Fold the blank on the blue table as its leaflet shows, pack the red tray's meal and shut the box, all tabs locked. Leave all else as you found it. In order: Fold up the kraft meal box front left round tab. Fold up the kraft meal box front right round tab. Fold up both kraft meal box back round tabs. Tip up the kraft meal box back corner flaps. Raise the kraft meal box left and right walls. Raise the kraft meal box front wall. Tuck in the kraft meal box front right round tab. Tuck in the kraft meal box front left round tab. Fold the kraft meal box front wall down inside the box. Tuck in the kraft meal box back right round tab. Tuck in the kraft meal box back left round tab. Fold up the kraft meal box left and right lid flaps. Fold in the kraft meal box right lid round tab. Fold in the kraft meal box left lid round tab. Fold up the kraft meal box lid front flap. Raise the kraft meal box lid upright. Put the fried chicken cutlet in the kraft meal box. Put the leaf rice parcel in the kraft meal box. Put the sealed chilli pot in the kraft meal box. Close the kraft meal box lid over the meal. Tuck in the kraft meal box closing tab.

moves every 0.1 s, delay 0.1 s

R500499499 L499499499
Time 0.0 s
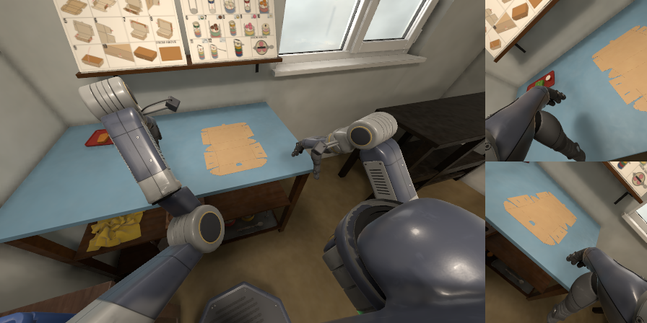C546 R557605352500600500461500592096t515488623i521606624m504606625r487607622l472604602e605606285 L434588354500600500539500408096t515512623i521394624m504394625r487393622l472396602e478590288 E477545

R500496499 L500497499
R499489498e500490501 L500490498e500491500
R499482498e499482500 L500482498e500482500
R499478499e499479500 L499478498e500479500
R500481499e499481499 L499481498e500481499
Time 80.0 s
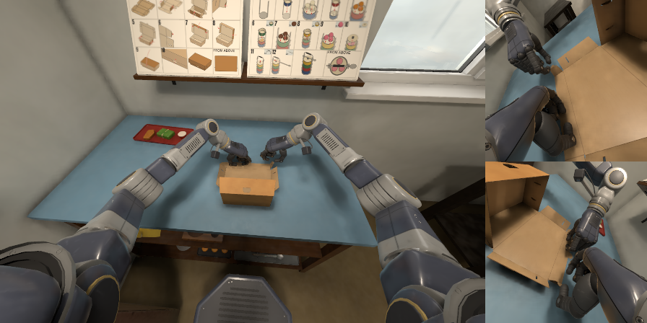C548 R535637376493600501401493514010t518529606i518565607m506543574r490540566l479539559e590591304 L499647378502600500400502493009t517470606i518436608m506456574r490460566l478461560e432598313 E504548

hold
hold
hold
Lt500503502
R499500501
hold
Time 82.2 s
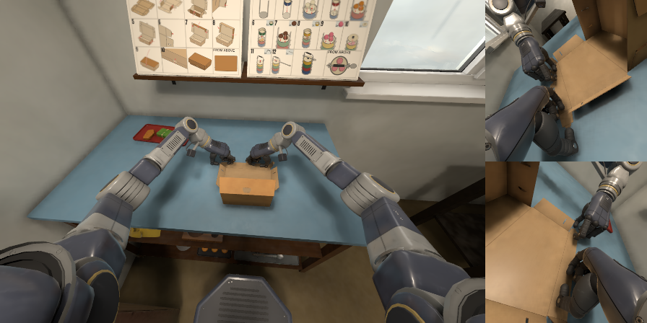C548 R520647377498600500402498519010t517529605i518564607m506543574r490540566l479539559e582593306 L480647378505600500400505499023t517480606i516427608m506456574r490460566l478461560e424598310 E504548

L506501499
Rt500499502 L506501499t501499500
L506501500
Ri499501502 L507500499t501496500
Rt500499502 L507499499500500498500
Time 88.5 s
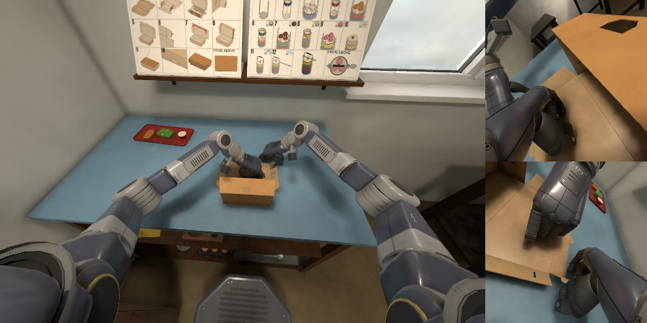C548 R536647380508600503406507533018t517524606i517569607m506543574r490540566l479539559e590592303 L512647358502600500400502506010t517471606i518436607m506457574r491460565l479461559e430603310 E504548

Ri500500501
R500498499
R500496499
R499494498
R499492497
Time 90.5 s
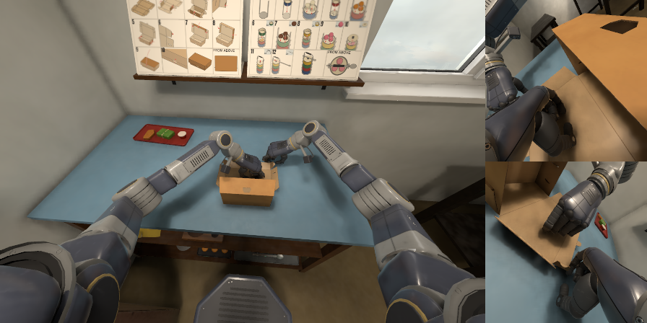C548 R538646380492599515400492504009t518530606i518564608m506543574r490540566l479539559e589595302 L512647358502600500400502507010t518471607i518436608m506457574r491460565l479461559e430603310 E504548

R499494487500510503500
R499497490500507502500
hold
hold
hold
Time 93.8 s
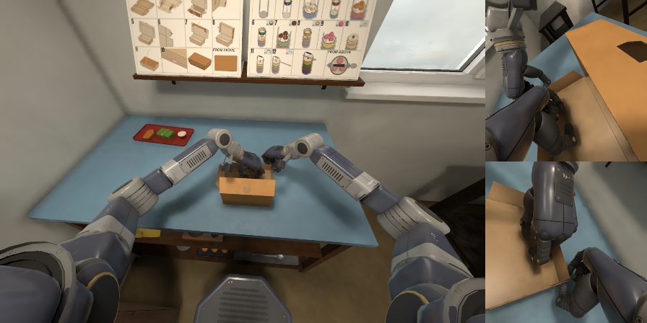C548 R534642371501600500432500573009t518530606i518564607m506543574r490540566l479539559e601597292 L511642358500600499401500490012t518472608i517432610m506456574r491460565l479461559e427602309 E504548

R500501500488500501500 L477483508499483502500t500499499
R500501500488500501500 L473490510500482502500i500501499
R500501500488500500500 L470494511500482502500
R500501500488500500500 L470497511499483502500
R500501500488500501500 L470499511499483502500
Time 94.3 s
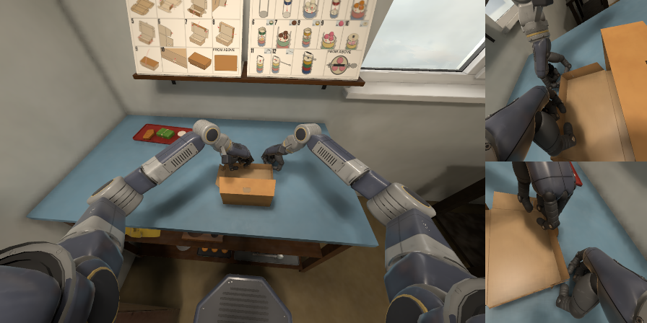C548 R535643370499597477432517571010t517530606i518565608m506543574r490540566l479539559e595593299 L498634363496600498410496457010t517470606i517435608m506457574r491460565l479461559e418599306 E504548

R500501500488500501500 L470501510500483502500e487499492
R500501499488500501500 L469502510500483502500e487498492
R500500499493500500500 L469503511499483502500
L471506510499483502500
R500500499500500500500 L478512509500483502500
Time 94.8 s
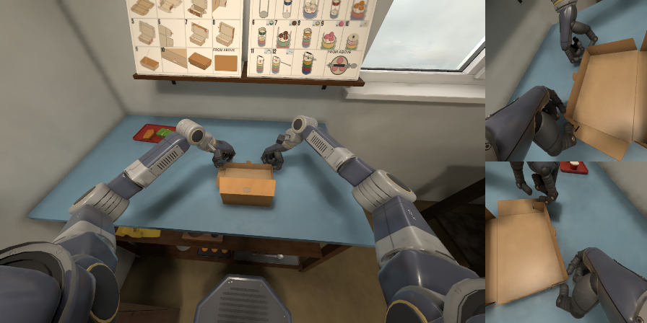C548 R535643370498590457431530566010t517530606i518565608m506543574r490540566l479539559e587589305 L481635369494600494429492430010t517470606i517435608m506457574r491460565l479461559e411599301 E504548

L485517507500483502500
L492518505500483502500
L497515502500485502500
L500511500500492502500
L501506500500498501500
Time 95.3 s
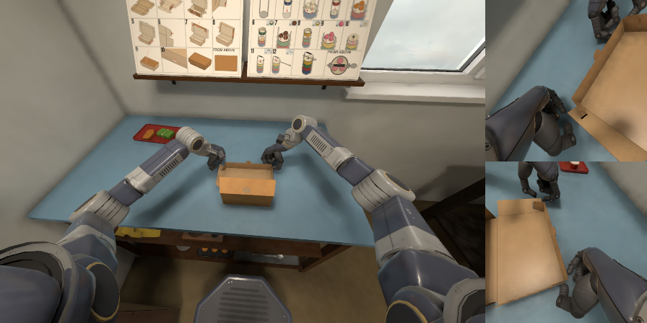C548 R534643370498590457431530566010t517530606i518565608m506543574r490540566l479539559e587589305 L474643373494599492455490411010t517470606i517435608m506457574r491460565l479461559e412603298 E504548

L501503499
L500501499500500500500
hold
hold
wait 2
R500499498 L500498499e499496502
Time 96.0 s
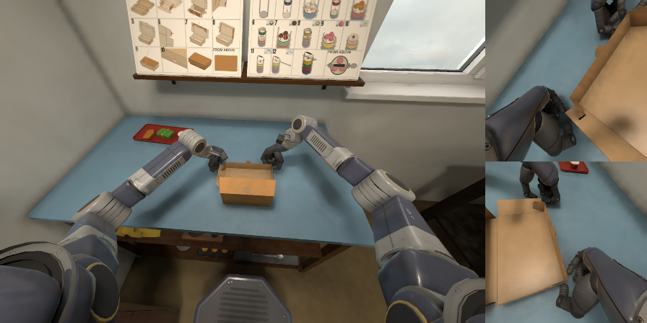C548 R534643370498590457431530566010t517530606i518565608m506543574r490540566l479539559e587589305 L474645373493599491457489410010t517470606i517435608m506457574r491460565l479461559e412604298 E504548

hold
R501499498
hold
hold
hold
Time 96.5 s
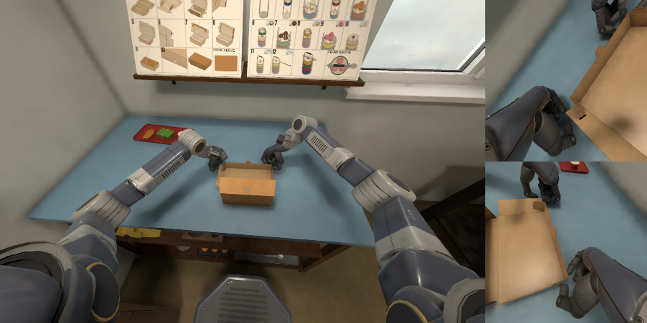C548 R535643369498590457431530566010t517530606i518565608m506543574r490540566l479539559e587590305 L474645373493599491457489410010t517470606i517435608m506457574r491460565l479461559e412603299 E504548

R497499497 L508500498
R495499496 L515500497
L513499497496502500500
L508498499493504500500
L506498500491506499500
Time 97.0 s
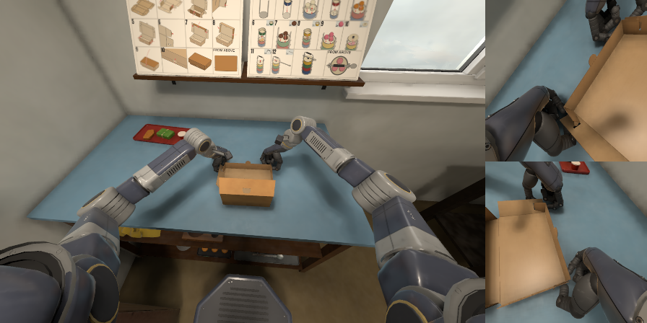C548 R533643369498590457431530566010t517530606i518565608m506543574r490540566l479539559e587590305 L478645373493599487455485412010t517470606i517435608m506457574r491460565l479461559e414603301 E504548

L506498499491508498500
L506498499491509497500
L505498499491510496500
L506499499491511495500
L506498500491512495500
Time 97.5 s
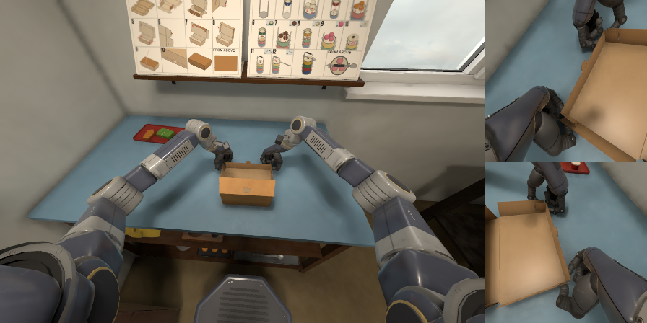C548 R533643369498590457431530566010t517529606i518565608m506543574r490540566l479539559e587590305 L482644372494596471440473424010t517470606i517435608m506457574r491460565l479461559e419599307 E504548

L505499500492511495500
L505499499493510495500
L505499499494508495500
Rt501500500 L505499499495506496500
hold
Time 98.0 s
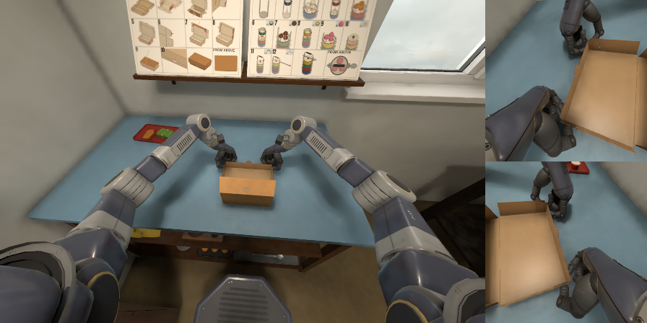C548 R534643369498590457431530566010t517529607i518565608m506543574r490540566l479539559e587590305 L484644372497591458425470441011t517472607i517435608m506456574r491460565l479461559e426596312 E504548

Li500501500
Lt501498499
Rt501501499 Lt502498499
L501499499t502497499
R501495500503501500500t502501499 L503495501502500500500i500501499
R503489502506501499500 L505490503505501499500
R505483504508501498500t502502499 L507484505509501499500e495495501
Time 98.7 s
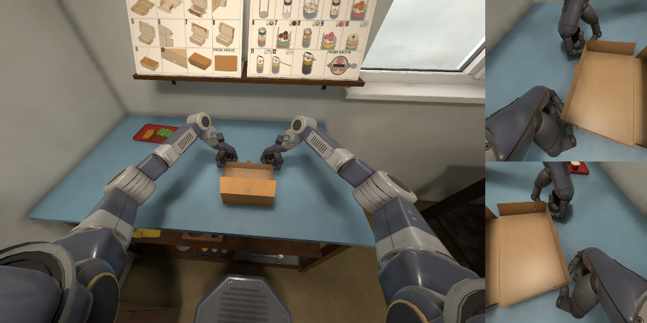C548 R534643369498591459431529567011t517528607i518565608m506543574r490540566l479539559e589590304 L485643372497591458423471443011t517472607i517435608m506457574r491460565l479461559e428595313 E504548

R506478505511501498500 L509479508512501499500t502496499
R508473506514501498500e518491492 L511475509514501498500i500501500
R509470506516502498500e520491490 L512473509516501497500t502495498
R509471504517502498500e519494489 L512473507517501497500
R509472503517502497500e518495488 L512473506517501497500
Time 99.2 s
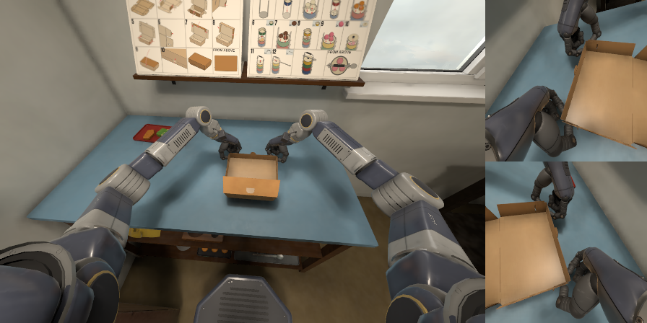C548 R539631373501598480434515573011t517528607i518565608m506543574r490540566l479539559e598587300 L490632378499598480421487440011t517472607i518435608m506457574r491460565l479461559e424593312 E504548

R509473502516502497500t502503499e517494488 L511474505517501497500
R508474500516501497500e516497487 L511476504517502498500i500502500
R508476498517501497500 L511477502517502498500t502495497
R508477497517502498500 L511478501517501497500
R507479496517502498500 L510480499517501497500
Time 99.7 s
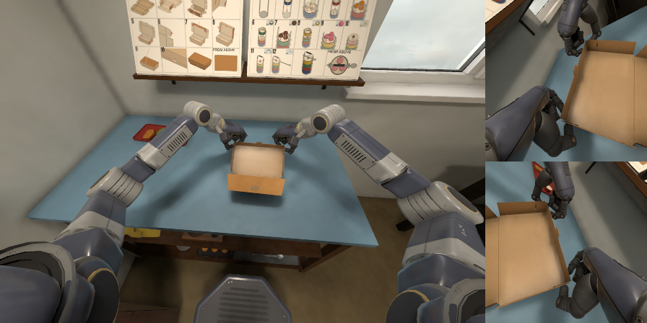C548 R544617375506599512436495577011t517528607i518565608m506543574r490540566l479539559e608585292 L496619382504599512419510442010t518471607i517435608m506457574r491460565l479461559e420594310 E504548

R506482495517502497500t502504498 L510482498517502497500t502495498
R506484493516502497500 L510483497517502497500i500501499
R506485493516501498500 L510485496516501497500
R505488492517501498500e507512480 L510486495517501497500e496510491
R505490491517502497500 L510488494517502497500
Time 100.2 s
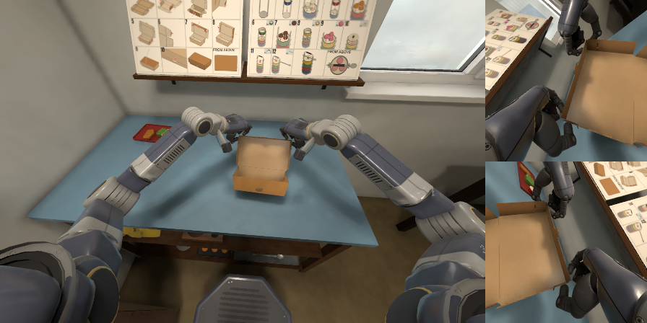C548 R549607374511590541438474574011t517529606i518565608m506543574r490540566l479539559e614589282 L501609384509591541419531451009t518470606i517435608m506457574r491460565l479461559e417599306 E504548

R504492490517502497500 L509490493517502497500t501496499
R504494490517502498500t502504499 L508492493517502497500
R504496489516501498500 L508494492517502497500
R504497489516501497500 L508496491516502497500
R503499490515502497500 L508497491515502497500
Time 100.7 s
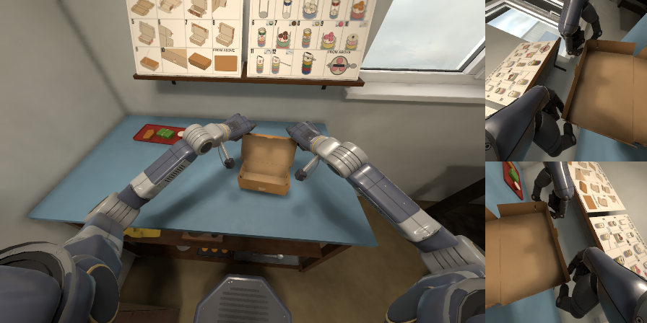C548 R553603371517573567439455565010t518529606i518565608m506543574r490540566l479539559e614602269 L505604382515572567419548467009t518470606i518435608m506457574r491460565l479461559e417608298 E504548

R502500491513501498500 L507498492513501497500
R501501493510501499500 L505499493510501498500
R500501495507501499500 L504500495507501499500t502497499
R499501497504500499500 L503500497504501499500
hold
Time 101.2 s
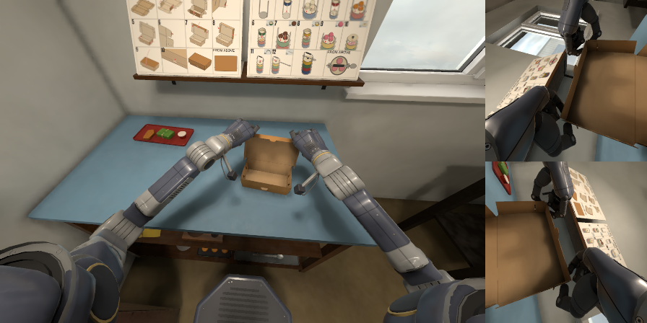C548 R556602368521556580438444556010t518530606i518565608m506543574r490540566l479539559e607616256 L508603380519556580420557479009t517470606i518436608m506457574r491460565l479461559e419617291 E504548

R498500499t502503499
hold
hold
Lt500501500i500499500
Lt501503505i500497505m500500505
Lt501511513i499484515m499496521
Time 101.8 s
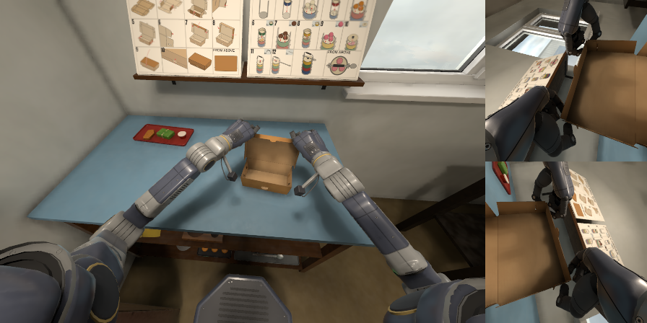C548 R556602367522555581438444555009t518530606i518565608m506543574r490540566l479539559e607616255 L508603380520555581420557481010t517471606i518435608m506457574r491460565l479461559e419617291 E504548

Rt502502500 Lt500527517i500470517m498475542
Rt501501500 L500499498t495533512i506465510m500452544
Lt500530505i505478503m498444530
Rt499499500 Lt499517499i505492500m502464510
R500499499 Li503497499m501479500
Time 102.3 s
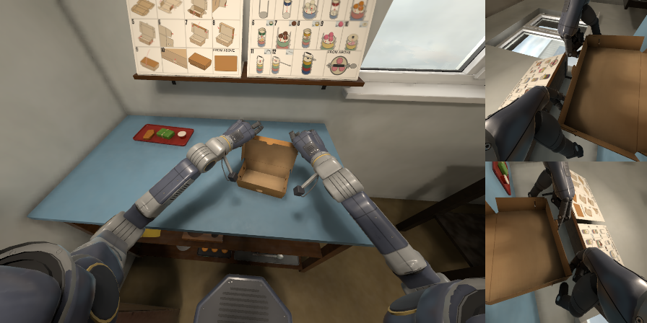C548 R555603367521555581438444555008t519532606i518565608m506543574r490540566l479539559e607616255 L508603380520555581421558481091t515508624i522396625m505406626r491460565l479461559e419617290 E504548

Rt499498500 Lm502492499
hold
Rt499499500 Li500496499
hold
hold
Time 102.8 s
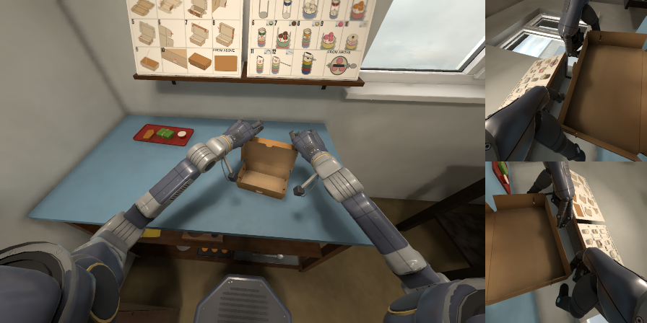C548 R555602367521555581438444555010t518530606i518565608m506543574r490540566l479539559e607616255 L508603380520555581421558481096t515512623i524396625m506394625r491460565l479461559e419617290 E504548

hold
hold
R501499499 L494498500
R503499498499500500500 L488497502499500501500
R507498498494500501500 L480494505494500502500
R510497498489500503500 L473492506487500503500
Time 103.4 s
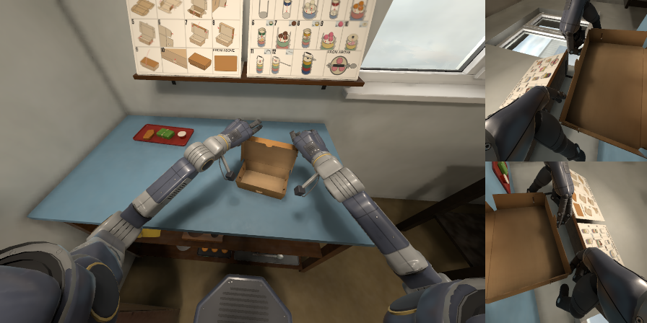C548 R556602367521555580438444555010t517529606i518565608m506543574r490540566l479539559e608616255 L506602380520556581420557480096t515512623i524394624m506394625r491460565l479461559e417616291 E504548

R514496498485500503500 L464491507484500504500
R517496497483500503500e529452513 L458492507484499503500
R519493495483501503500e526449510 L454493505487494500500
R520491494483501504500 L452496502489489498500e482490487
R519489494482500504500 L451500499491486497500e485498483
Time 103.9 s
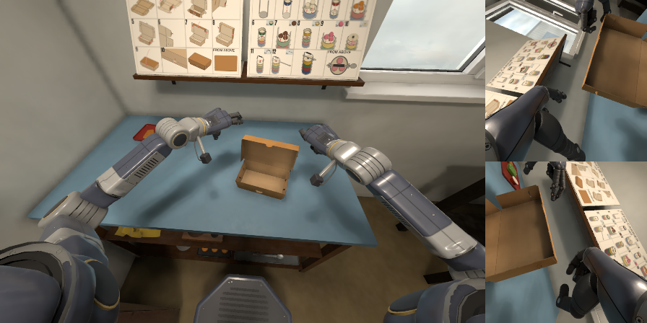C548 R564601365518576562441458569010t517529606i518565608m506543574r490540566l479539559e622594260 L485599383514575564419547463096t515512623i524394624m506394625r491460565l479461559e401597294 E504548

R516488494482500504500 L451503498492486497500e487502481
R512487494483500504500 L452505497491486496500e488502481
R510487494483500504500 L452505496491485496500
R507489494482501503500 L452506495491485497500
R505491495482501503500 L452507494491486497500
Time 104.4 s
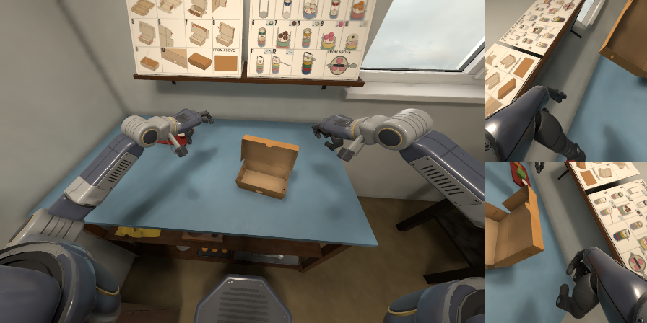C548 R573596362512594533444479580010t517529606i518565608m506543574r490540566l479539559e627573264 L458601382504585553436543436096t515512623i524394624m506394625r491460565l479461559e393598283 E504548

R503494497483500504500 L452507494492486496500e491499483
R502497498484500504500 L452508495492486496500e491497484
R501499498490500502500 L452508494491486497500
L452507494491486497500
L452507494492486497500
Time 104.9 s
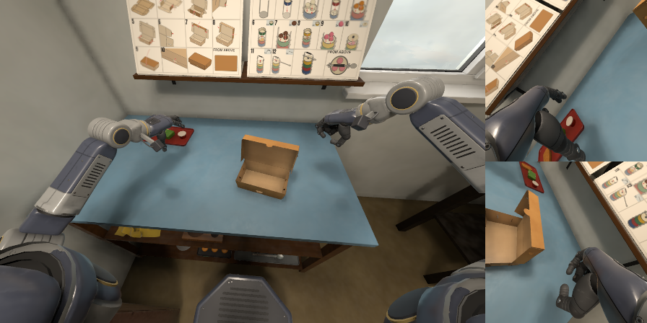C548 R574593359507600505445500583010t517529606i518565608m506543574r490540566l479539559e625564272 L431606379498592538460534415096t515512623i524394624m506394625r491460565l479461559e389597273 E504548

L453507494492486497500e494494492
L456508494491486497500e494491495
L460507495491485496500e495491499
L466505497492485497500e496491502
L473503498492486497500e497490506
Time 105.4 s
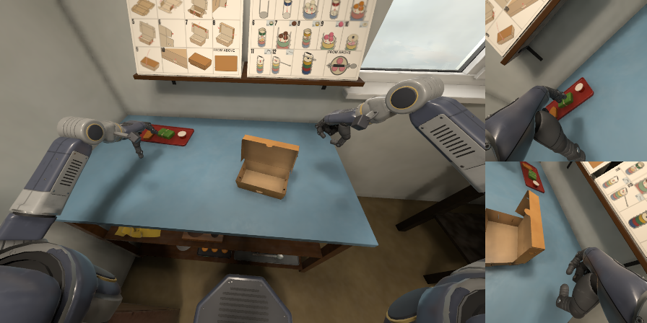C548 R574593359507600505445500583010t517529606i518565608m506543574r490540566l479539559e625564272 L406611376497598521487521403096t515512623i524394624m506394625r491460565l479461559e386595269 E504548

L482502498492486497500e499490510
L489501499492487497500e499489511
L496500499495492498500
L499499499
hold
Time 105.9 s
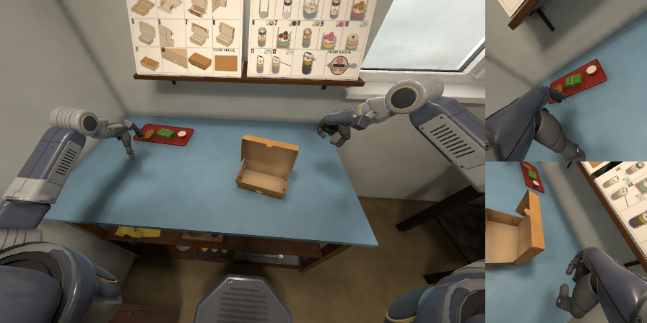C548 R574593359507600505445500583010t517529606i518565608m506543574r490540566l479539559e625564272 L396612375500600507511507401096t515512623i524394624m506394625r491460565l479461559e385590272 E504548

hold
hold
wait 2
B500501496
B500505484
B501510467
